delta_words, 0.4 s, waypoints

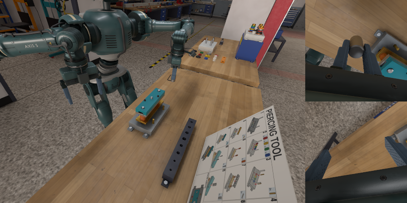R -239 345 470, 0 100 1, 78 -1 62, 104. L 144 386 754, 0 100 1, -15 1 -99, 26. Base. Camera 549, 4 61 79, 100 -6 0

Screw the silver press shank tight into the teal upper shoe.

R right 0 tipaway 0 L left 85 up 24 near 122 ccw 17 close 10
